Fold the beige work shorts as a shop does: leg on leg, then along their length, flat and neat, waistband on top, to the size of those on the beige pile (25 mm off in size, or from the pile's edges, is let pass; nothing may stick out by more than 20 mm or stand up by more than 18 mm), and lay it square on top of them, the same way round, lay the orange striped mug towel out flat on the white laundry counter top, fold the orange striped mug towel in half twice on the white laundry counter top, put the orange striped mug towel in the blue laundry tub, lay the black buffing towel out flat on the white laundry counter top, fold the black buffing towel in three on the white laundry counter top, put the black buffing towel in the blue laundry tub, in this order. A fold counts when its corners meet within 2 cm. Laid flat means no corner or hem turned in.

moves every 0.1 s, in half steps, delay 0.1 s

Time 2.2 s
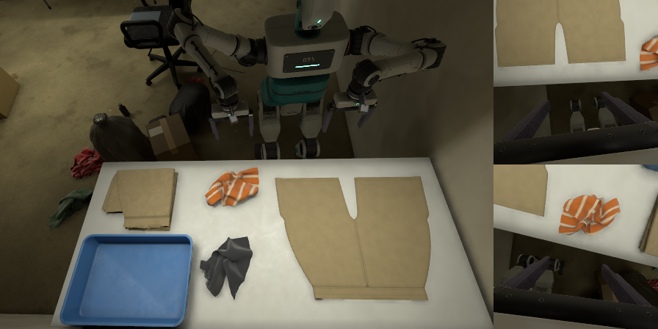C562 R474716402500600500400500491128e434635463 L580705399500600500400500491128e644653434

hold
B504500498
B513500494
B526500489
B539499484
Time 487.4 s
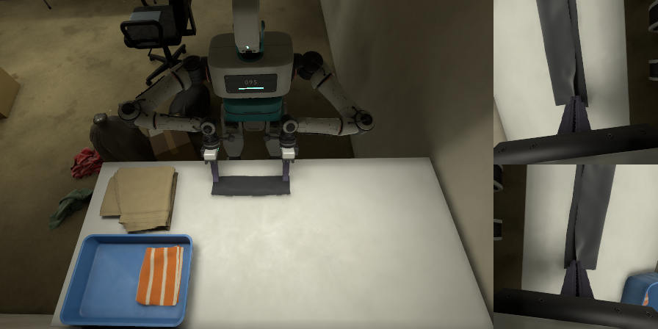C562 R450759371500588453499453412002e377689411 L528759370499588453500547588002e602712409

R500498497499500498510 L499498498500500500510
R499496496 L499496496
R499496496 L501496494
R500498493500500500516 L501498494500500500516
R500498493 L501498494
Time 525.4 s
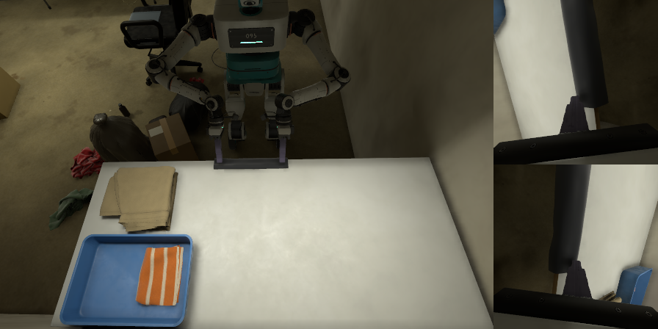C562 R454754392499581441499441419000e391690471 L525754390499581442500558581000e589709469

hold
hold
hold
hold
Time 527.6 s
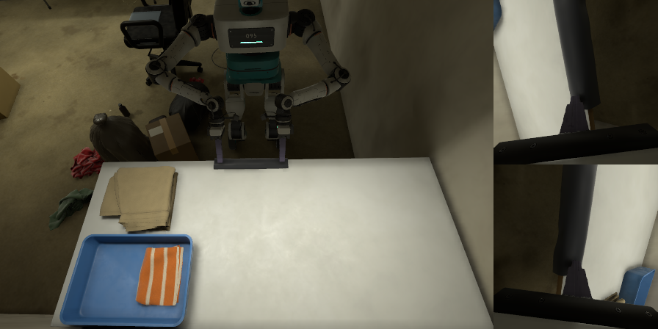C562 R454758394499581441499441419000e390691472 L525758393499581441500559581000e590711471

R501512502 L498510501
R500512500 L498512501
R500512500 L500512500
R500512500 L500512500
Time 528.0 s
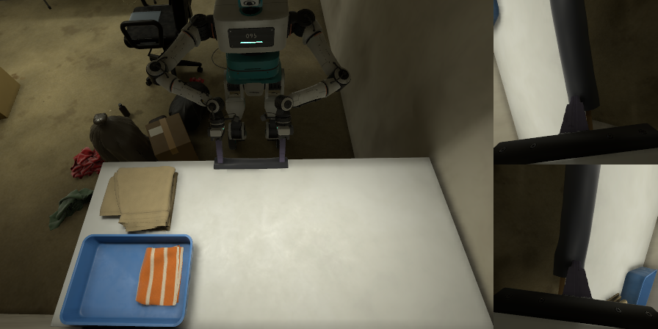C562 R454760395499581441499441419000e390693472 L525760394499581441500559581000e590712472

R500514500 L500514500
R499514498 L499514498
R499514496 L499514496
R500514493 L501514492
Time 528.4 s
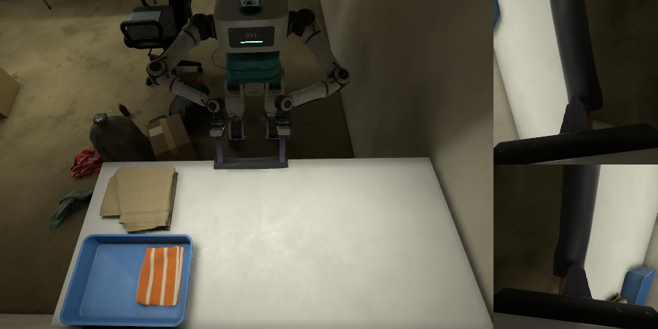C562 R454760395499580440499440420000e390693472 L525760394499580441500559580000e590712472

R499514488 L500514487
R500514483 L500514483
R500514483 L501514482
R500514487 L502514486
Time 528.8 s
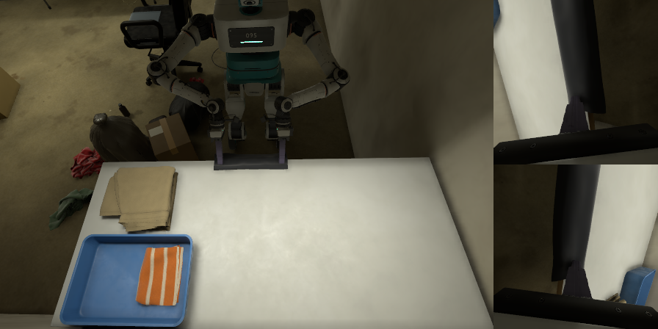C562 R454760393499580440499440420000e391693471 L525760392499581441501559581000e589712471

R500514490 L502514489
R500514493 L501514492
hold
hold
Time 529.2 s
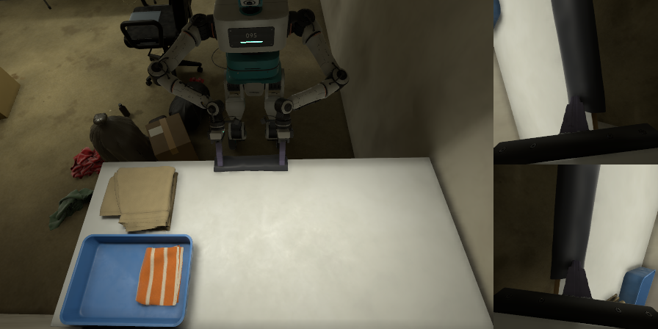C562 R454760391499580440499440420000e392693471 L525760390499581441501559581000e588712470

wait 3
L502514493
R498514497 L503514490
R498512497 L501512492
R499508498 L501508494
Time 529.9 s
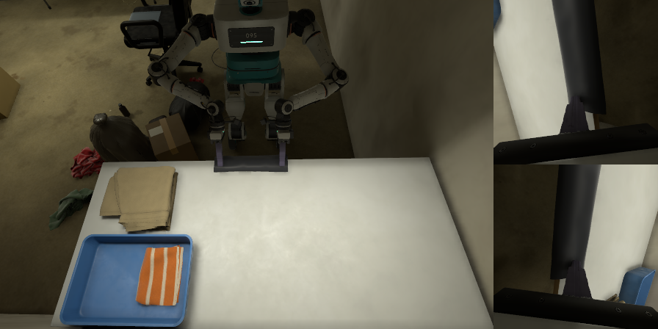C562 R454760391499580440499440420000e392693471 L525760389499581441501559581000e588712470

R499502498 L502502499
R497496500 L503496500
R498490501 L503490500
R501486502e497486500 L501486502e506488498
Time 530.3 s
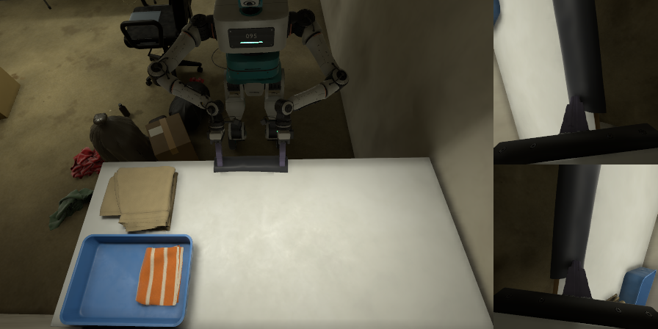C562 R453759390499581441499441419000e392693471 L525759388499581442501558581000e588712470

R501486502 L500486503
R500486503 L500486503
R501488504 L498488504
R501488504 L501488504
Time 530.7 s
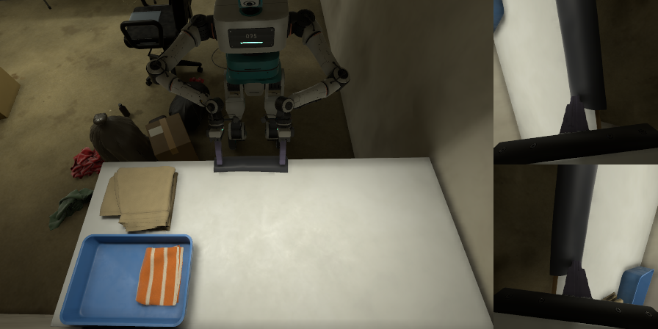C562 R453756391499581441499441419000e391690471 L525756389499581441501559581000e589710469

R500490503 L501490504
R501494502 L500494503
R500496500
R500498500
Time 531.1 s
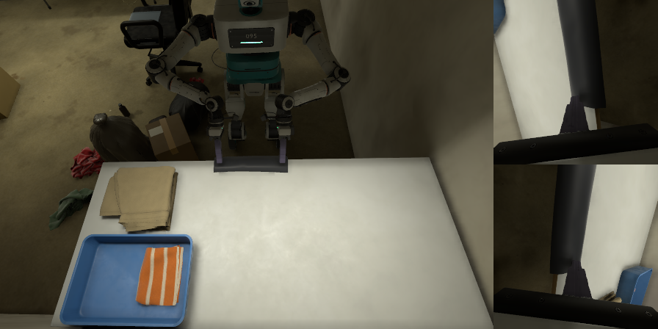C562 R454754392499581441499441419000e391690471 L525754390499581442500558581000e589709469

hold
hold
R501494504497500500512 L499492506497500500512
R500486510494500499535 L500484513494500499535
R499480516493500500500 L502480519493500500500
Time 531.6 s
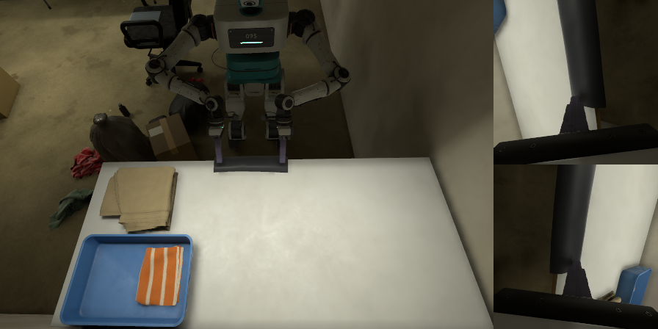C562 R454754392499580441499441420000e391689471 L525754390499581441501559581000e589709469

R500480520493500500540 L501482524493500500540
R501486524492500499529 L500486527490500500540
R499494526490500500539 L500494530490500500540
R499502528491500502500 L500502530493500500540
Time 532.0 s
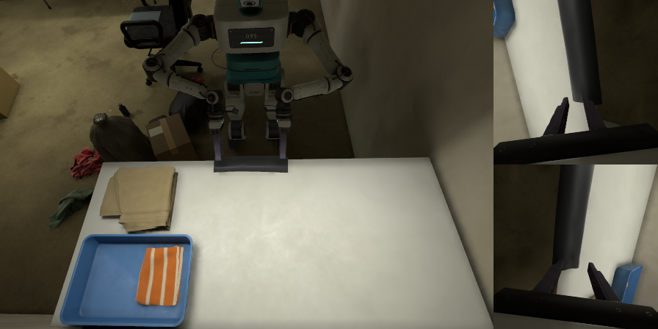C562 R454749396500577436499436423061e387689473 L525749395499576436500564576042e593709472

R500510527493500500500 L500508527494500499527
R500522517494500499500 L500522517494500499500
R500532507 L500532507
R500534500 L500536500e502510506
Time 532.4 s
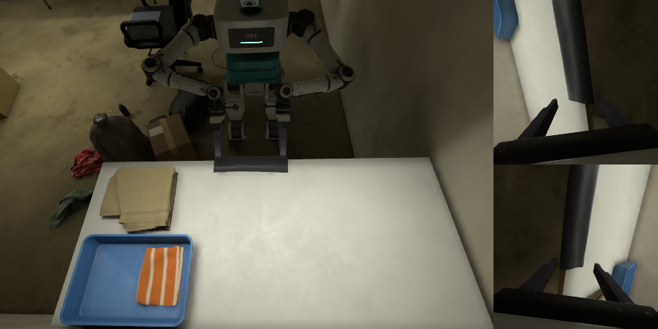C562 R454752402499573431499431428089e385691476 L525751401499573431501569573090e596712475

R501534494498500501500 L499534496497500500500e501508504
R499532486 L499530486
R500526477 L500526477
R501520472 L500522473
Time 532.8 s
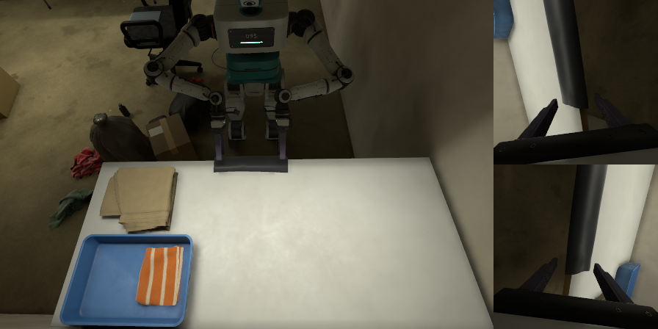C562 R454759400499572430499430428089e386695475 L525759400499572430501570572090e595714476

R501518472e511500492 L498518471
R499514476 L501512474
R500508483500500500494 L500508483500500500494
L500502493
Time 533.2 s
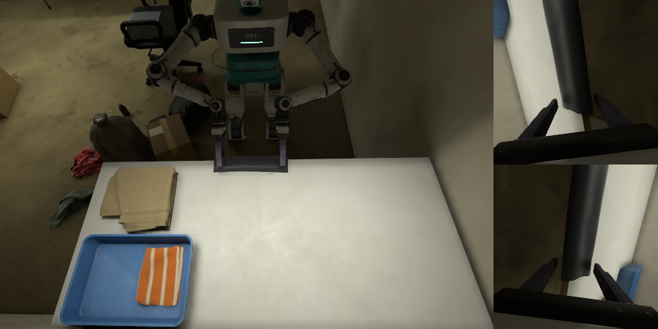C562 R453763394499572431499430428089e389696473 L525763394499572430501570572090e593715475

R500498500499500498482 L498498501500500500482
R499496506 L501498504
R500498507500500500483 L500498507500500500488
R500498507 L502498509
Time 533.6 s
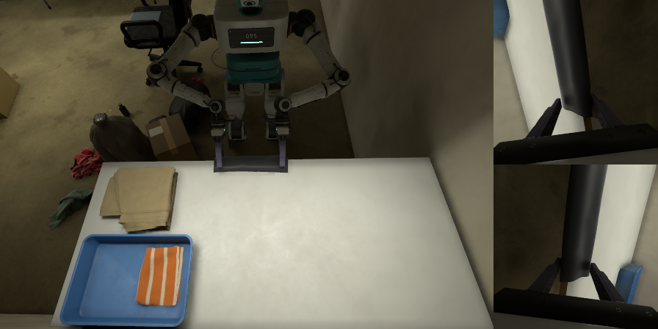C562 R453763394500572430499430428071e389696473 L525763393499572431501569572072e593716474

R500498507500500500488 L500498507500500500488
R499498508 L500498507
R499498508500500500488 L500498507500500500488
R500498507 L500498507
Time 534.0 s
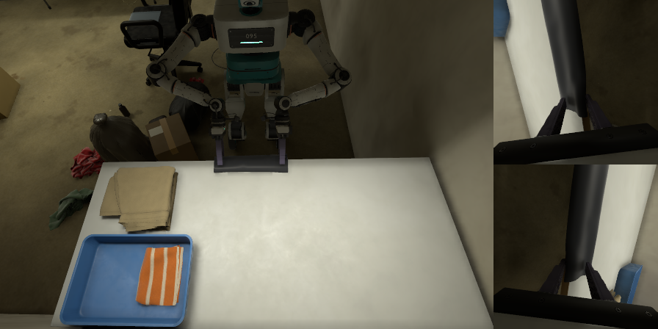C562 R454763395499572430499430428048e388696474 L525763395499572430501570572048e593716475

R499498506500500500494 L500498507500500500494
R499498506 L499498506
hold
hold
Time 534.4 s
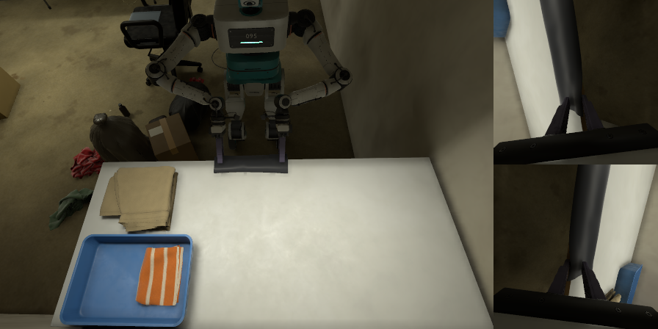C562 R453762397499572430499430428030e387696474 L525762396499572430501570572030e594716475

L501500502
hold
R501500502 L500500500
hold
R500500500
hold
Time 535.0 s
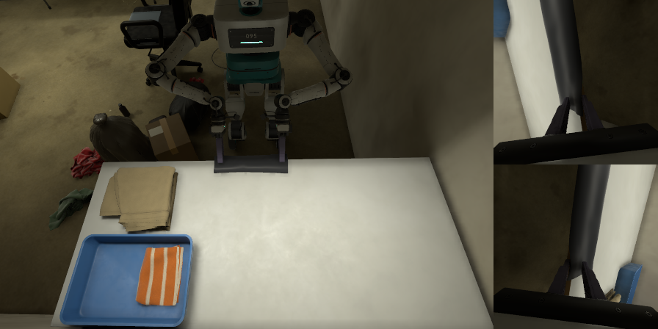C562 R454762397499572430499430428030e387696474 L525762396499572430501570572030e594716475

L500498500
hold
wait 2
R500504500 L500504500
R500508500 L500508500
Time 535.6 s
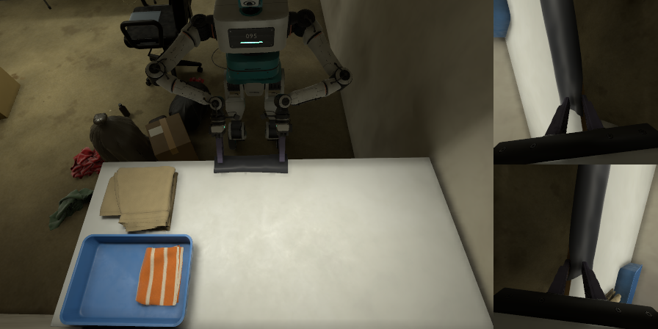C562 R454762397499572430499430428030e387696474 L525762396499572430501570572030e594716475

R501510502 L500510500
R501510502 L500510500
R500510500 L498510501
R500510500 L498510501
